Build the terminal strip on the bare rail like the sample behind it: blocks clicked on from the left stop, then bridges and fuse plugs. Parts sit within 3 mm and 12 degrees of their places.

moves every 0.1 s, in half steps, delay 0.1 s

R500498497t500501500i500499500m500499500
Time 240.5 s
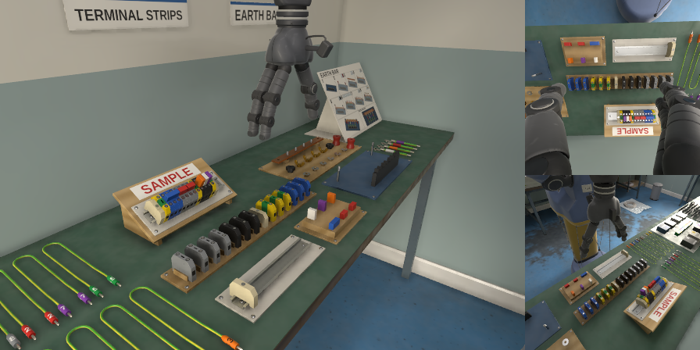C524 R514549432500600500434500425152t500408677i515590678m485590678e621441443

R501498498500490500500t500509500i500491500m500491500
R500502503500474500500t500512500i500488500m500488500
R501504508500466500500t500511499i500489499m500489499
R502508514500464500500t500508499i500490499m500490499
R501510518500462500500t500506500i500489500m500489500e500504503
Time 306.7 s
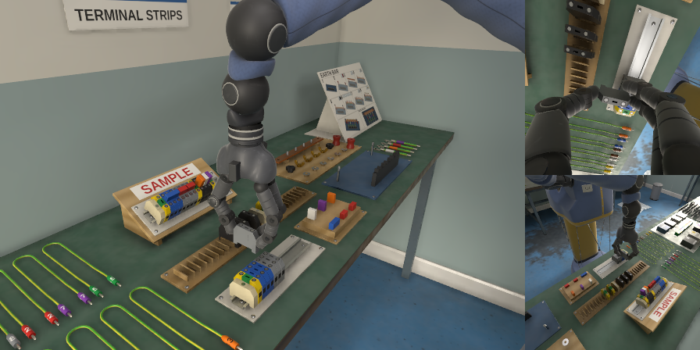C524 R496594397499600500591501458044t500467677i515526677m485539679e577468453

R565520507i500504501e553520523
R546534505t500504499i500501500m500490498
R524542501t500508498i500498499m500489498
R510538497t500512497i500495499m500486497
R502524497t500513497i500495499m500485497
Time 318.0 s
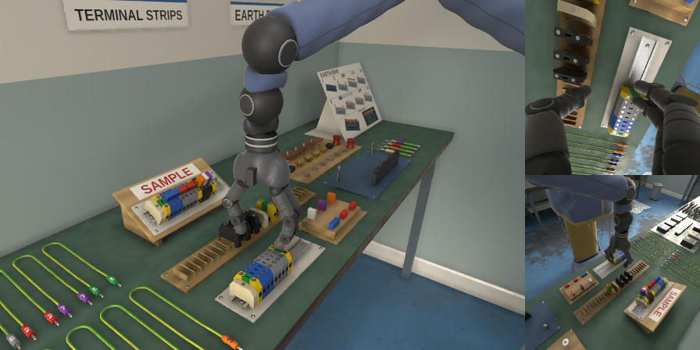C524 R500601406501600499591499458071t500452677i515545678m485547678e585474458

R498532499m500498501
R498532499m500497502
hold
Rm500495505
R501526498
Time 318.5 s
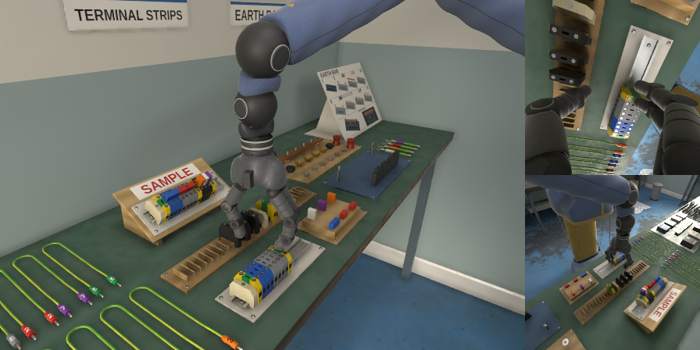C524 R500602406504600497591495459073t500452677i515546678m485549675e583474458

R501522498t500496500i500505500m500499506
R500506500
R500490503
R499484517m500499504
R496480535m500499502
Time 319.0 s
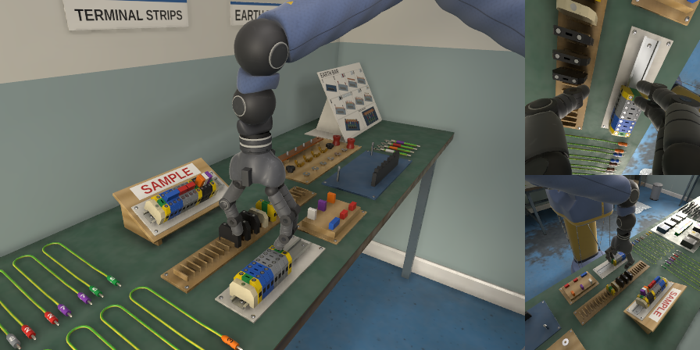C524 R499601406503600497591496458079t500449677i515550678m485550680e584474457

R489482557m500501498e531494506
R484490573m500501497e528498506
R482496579
R481500577
R485498559
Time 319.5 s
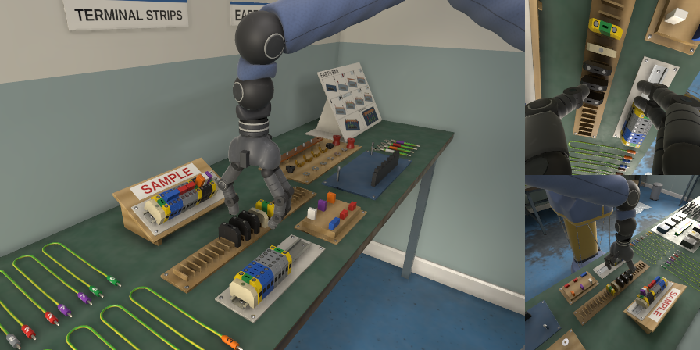C524 R496598424500600499591499458079t500449677i515550678m485550679e591473459

R489498540
R495498519
R500502503
hold
hold
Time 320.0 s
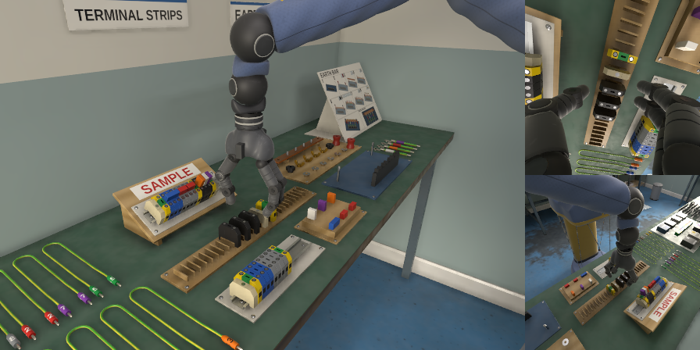C524 R494599434500600499591500458079t500449677i515550678m485550679e592475460

hold
R500520497
R501540496e490522507
R502544497
R501532498
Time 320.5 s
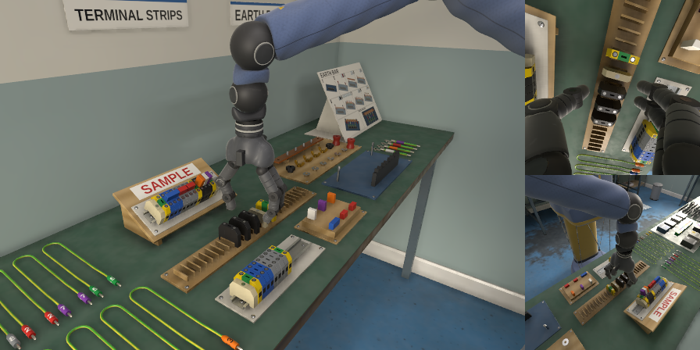C524 R494604434500600500591500458079t500449677i515550678m485550679e591477460

R500516497
hold
hold
hold
Rt500513500m500488500
